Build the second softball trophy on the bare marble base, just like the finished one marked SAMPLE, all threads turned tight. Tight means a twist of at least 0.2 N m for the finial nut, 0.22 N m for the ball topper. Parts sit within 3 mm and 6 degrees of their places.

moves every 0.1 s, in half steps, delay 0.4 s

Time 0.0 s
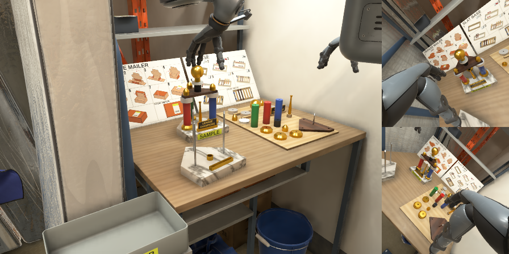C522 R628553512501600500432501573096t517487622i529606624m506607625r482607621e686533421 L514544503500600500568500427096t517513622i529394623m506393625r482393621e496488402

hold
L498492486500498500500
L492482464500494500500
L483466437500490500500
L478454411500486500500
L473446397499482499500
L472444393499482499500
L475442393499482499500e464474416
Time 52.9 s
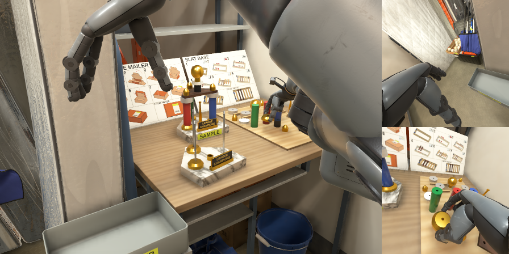C522 R579603540466594501509502600030t516512623i526573625m506544568r487540560e678541486 L476524354500600500600500506096t517513622i529394623m506393625r482393621e537520286

R421468429500454500500m500501499r500501499
R411480419499446499500
R409484416499444499500
R406484413499444501500
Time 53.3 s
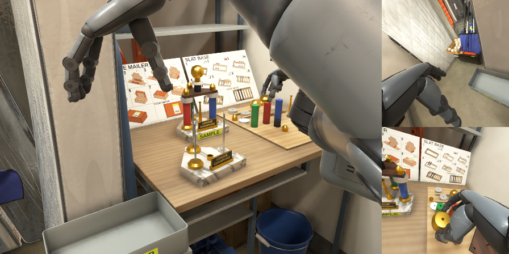C522 R573582534466594497496502600030t516512623i526573625m506544565r487542557e677529485 L476524354500600500600500506096t517513622i529394623m506393625r482393621e537520286

R406486413499444501500
R407486414499446501500
R413486420499450501500t504517498e417526528
R430490436501460501500
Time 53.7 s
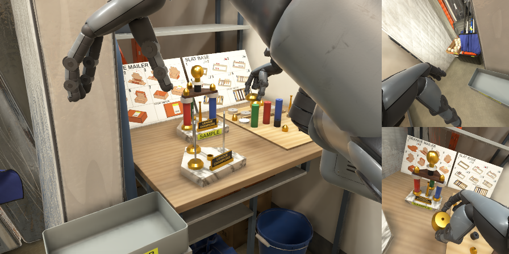C522 R554577517471594484459503591031t516512623i526573625m506545564r486542556e669539492 L476524354500600500600500506096t517513622i529394623m506393625r482393621e537520286

R451492456501470501500
R477496478
R495498494499496501500
hold
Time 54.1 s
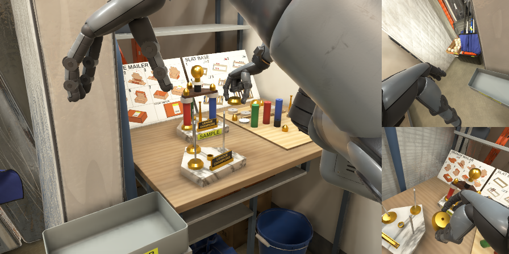C522 R534574498480594473427504568031t516512623i526573625m506545564r486542556e652548499 L476524354500600500600500506096t517513622i529394623m506393625r482393621e537520286

hold
hold
hold
R496502484
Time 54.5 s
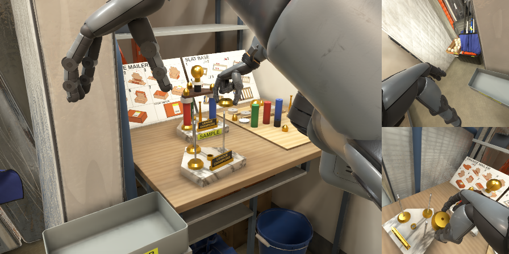C522 R528573492483594471418503557031t517512623i526573625m506545564r486542556e644549500 L476524354500600500600500506096t517513622i529394623m506393625r482393621e536520286

R491504467499500499500
R487504460
R487504463
R493506474
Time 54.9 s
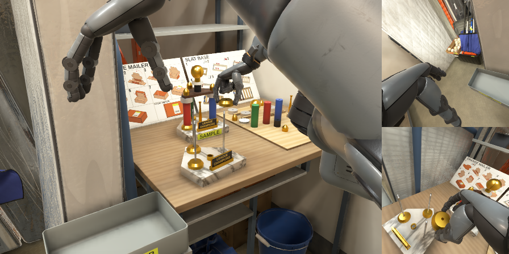C522 R528573492483594471418503557031t517512623i526573625m506545564r486542556e645549500 L476524354500600500600500506096t517513622i529394623m506393625r482393621e536520286

R498510491
R500512500
R500510500
R500506500
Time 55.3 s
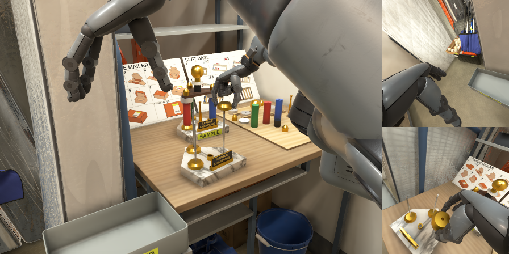C522 R525574485484594470418504557031t517512623i526573625m506545564r486542556e641551501 L476524354500600500600500506096t517513622i529394623m506393625r482393621e536520286

hold
hold
hold
R500522500
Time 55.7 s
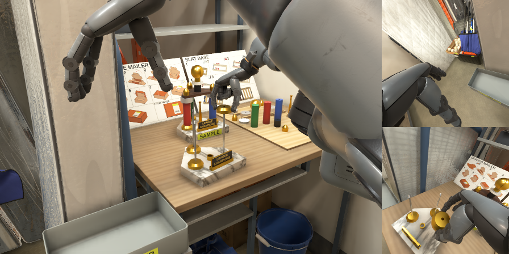C522 R525577484484594470418504557031t517512624i526573625m506545564r486542556e641552500 L476524354500600500600500506096t517513622i529394623m506393625r482393621e536520286

R500544500
R500562500
R500570500
R500576500
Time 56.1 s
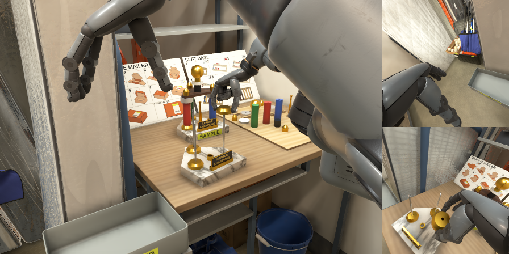C522 R525577484484594470418504557031t517512624i526573625m506545564r486542556e641553500 L476524354500600500600500506096t517513622i529394623m506393625r482393621e536520286

R500576500
R500576500
R500574500e508528488
R501568499
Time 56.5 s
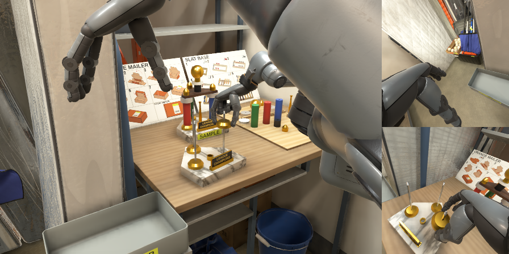C522 R525589484484594470418504557031t517512623i526573625m506545564r486542556e642558499 L476524354500600500600500506096t517513622i529394623m506393625r482393621e536520286

R500558500
R500540500
R500522500
R501510501
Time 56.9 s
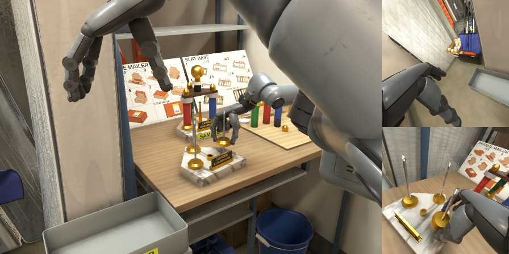C522 R525606484484594470418504557031t517512624i526573625m506545564r486542556e643565496 L476524354500600500600500506096t517513622i529394623m506393625r482393621e536520286

hold
hold
R500502500
Rt502513499i499488498
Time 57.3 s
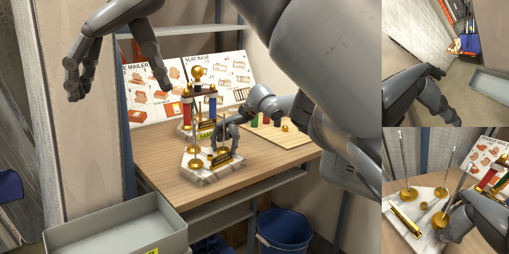C522 R525615483484594470418504557031t517512623i526573625m506545564r486542556e644569494 L476524354500600500600500506096t517513622i529394623m506393625r482393621e537520286

Rt501504500i500496500
Rt500499500i500501500
Rt500499500i500501500
Rt500499500i500502500
Rt500498500i500503500
Rt500495500i501509500m500500502r500499502
Rt500492500i502515500m500499505r500499505
Ri502516500m500498507r500500506
Rt499498500i501514499m500499507r500499505
Rt500503500i501509499m500500506r500499505
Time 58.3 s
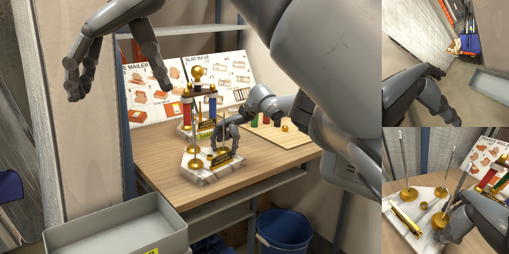C522 R525615483484594471418504557034t517509624i526574625m506545564r486542556e644570494 L476524354500600500600500506096t517513622i529394623m506393625r482393621e537520286

Rt500504500r500499504
R501498501t500503500i500499500
R509484510t500508501i499488501m500500499r500500501
R522470524501500499500t500513500i498482500m500500497r500500497
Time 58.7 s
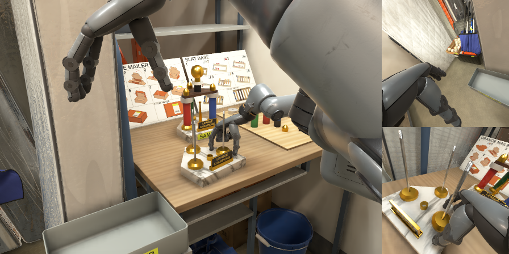C522 R525615483484594471418504557048t517502624i527589625m506543571r487542562e644570494 L476524354500600500600500506096t517513622i529394623m506393625r482393621e537520286

R546470550506500497500t500516500i498481500
R566476572507500496500t500496499i501503500m500500502r500500501
R562482568506500497500t500491500
R547488551504500499500e543454499
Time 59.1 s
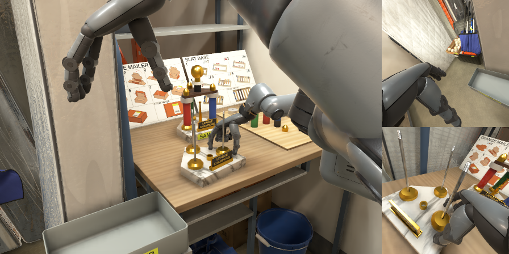C522 R526615484484594470418504557047t517504624i528592624m506544574r487541566e645569494 L476524354500600500600500506096t517513622i529394623m506393625r482393621e537520286

R523494528
hold
hold
hold
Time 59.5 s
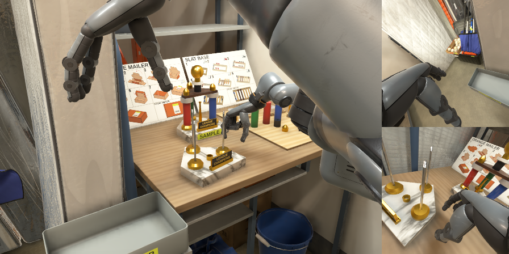C522 R538609497486596475418503558036t517510624i527583625m506544574r487540565e656559495 L476524354500600500600500506096t517513622i529394623m506393625r482393621e537520286

Ri500501500
Rt500498500i500504501m500500504
Rt500492500i501508501m500503520
Rt500486499i501515499m500523541
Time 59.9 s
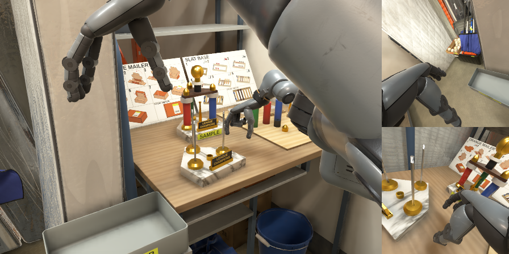C522 R541608501486596475418503558042t517506624i527586625m506544575r487541566e658555495 L476524354500600500600500506096t517513622i529394623m506393625r482393621e537520286

Rt500486499i501515498m500555544
Rt500489498m500553529
Ri501505499m500537509
Rm500518499
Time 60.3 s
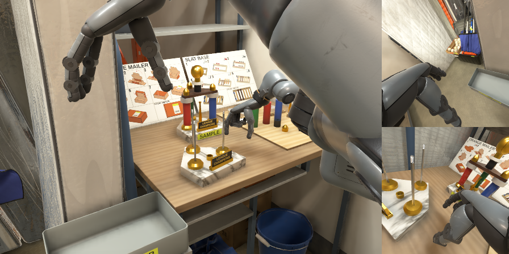C522 R541608501486596475418503558047t517503624i528591626m506543581r487541566e658555495 L476524354500600500600500506096t517513622i529394623m506393625r482393621e537520286

Rm500510499
hold
Rm500502500
hold
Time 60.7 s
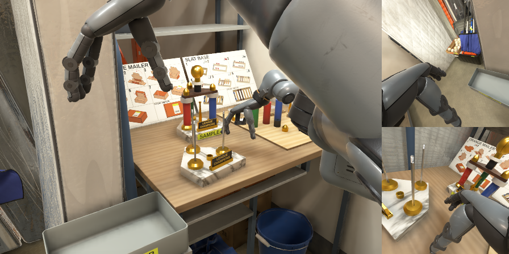C522 R541608501486596475418503558096t517488622i529606624m506597626r487541566e658555495 L476524354500600500600500506096t517513622i529394623m506393625r482393621e537520286

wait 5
R501474501t500510502i500496501m500496500
R504448504t500516502i499491501m500491500
R515430516501500499500t500517501i499489500m500488500
R529426528503500497500t500512500i499491499m500488500
